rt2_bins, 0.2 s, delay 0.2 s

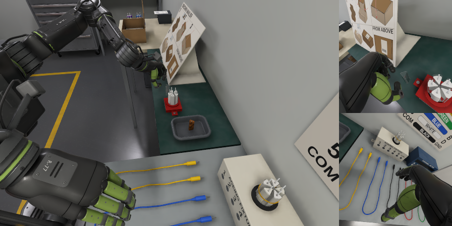R 456 -184 184, 0 0 -100, 100 0 0, 96, tips 15 -12 123, 21 106 124, 4 106 125, -13 107 122, -28 104 102. L 508 349 58, 29 -3 -96, -32 -95 -7, 13, tips 17 -27 107, 18 -67 108, 6 -43 74, -10 -40 66, -21 -39 60. Base. Camera 594 -291 512, -6 71 -70, 100 8 0

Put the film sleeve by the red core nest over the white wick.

0 128 128 128 128 128 128 0 128 128 128 128 128 128 128 128 128 128 128 128 128 128 128 128 128 128 128 128 128 218 128 128 128 128 128 128 128 128 128 128 128 128 128 128 128 128 128 128
